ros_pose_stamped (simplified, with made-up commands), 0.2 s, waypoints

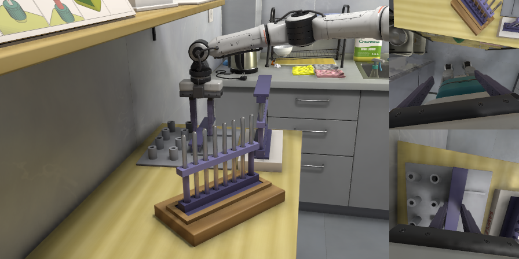R 549 -537 43, 0 0 -100, -96 28 0, 39. L 211 34 327, 0 0 -100, 0 -100 0, 128. Camera 600 649 493, -2 -94 -35, -100 4 -4
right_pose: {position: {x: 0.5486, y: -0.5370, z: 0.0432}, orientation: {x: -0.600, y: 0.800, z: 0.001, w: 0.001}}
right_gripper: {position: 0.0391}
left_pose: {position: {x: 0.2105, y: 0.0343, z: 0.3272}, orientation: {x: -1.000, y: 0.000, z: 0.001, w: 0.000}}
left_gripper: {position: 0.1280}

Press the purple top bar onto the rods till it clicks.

right_pose: {position: {x: 0.5481, y: -0.5268, z: 0.0715}, orientation: {x: -0.592, y: 0.806, z: 0.007, w: 0.008}}
right_gripper: {position: 0.0292}
left_pose: {position: {x: 0.2102, y: 0.0346, z: 0.3273}, orientation: {x: -1.000, y: 0.000, z: 0.000, w: 0.000}}
